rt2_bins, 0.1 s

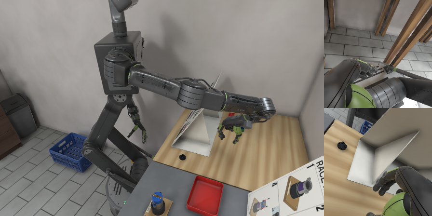R 504 -267 877, 0 0 -100, -78 63 0, 40, tips 15 19 124, 24 74 125, 7 74 125, -10 40 66, -21 39 60. L -10 110 556, -35 -70 -63, -94 27 21, 96, tips 15 12 123, 21 -106 124, 4 -106 125, -12 -107 122, -28 -104 102. Base. Camera 249 -941 1464, -5 85 -53, 100 3 -4

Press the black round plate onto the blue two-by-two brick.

0 127 128 128 128 128 128 149 128 128 128 128 128 128 128 128 128 128 128 128 128 128 128 127 128 128 128 128 128 0 128 128 128 128 128 128 128 128 128 128 128 128 128 128 128 121 125 123
